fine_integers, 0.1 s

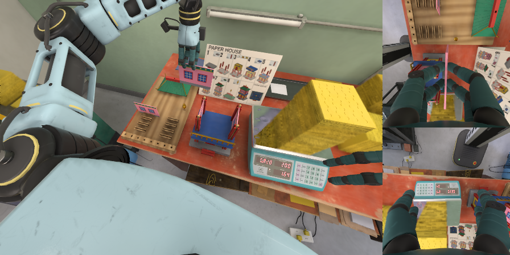R 302 -282 1196, 0 0 -100, -21 98 0, 112, tips 19 -66 131, 19 66 131, -19 66 131, -19 -66 131. L 516 224 1169, -2 0 -100, 99 15 -2, 0, tips 19 7 130, 19 -7 131, -19 -8 130, -19 6 130. Base. Head 25 60. Camera 114 28 1469, 45 21 -87, 43 -91 0
30189,-28156,119562,3385,-31219,13,11170,1859,-6590,13114,1857,6576,13119,-1857,6574,13120,-1857,-6574,13119,51640,22433,116896,-20347,-23674,199,0,1850,690,12979,1857,-678,13086,-1857,-759,13019,-1857,623,13044,0,0,0,4392,10467

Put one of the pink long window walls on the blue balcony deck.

30187,-28184,119554,3385,-31218,-2,11170,1859,-6583,13116,1857,6567,13123,-1857,6567,13123,-1857,-6567,13123,50550,15841,118753,-20332,-23636,338,0,1853,-1118,11946,1857,2319,11111,-1857,1968,11252,-1857,-2251,11086,-18,-7,-3,4390,10466
